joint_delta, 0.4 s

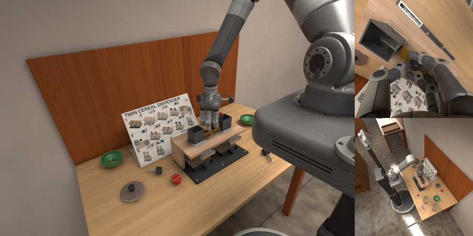R joints 27 44 29 123 -57 30 -94, 494 -5 202, 0 0 -100, -62 79 0, 25, tips 0 -20 174, 30 -5 172, 0 28 179, -30 -10 171. Torso joints 920. Base. Camera -93 524 678, 76 -44 -48, -54 -84 -8

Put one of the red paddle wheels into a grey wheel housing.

R414468401513642438928486t500521490i500500500m500474492r500500500 B500500500
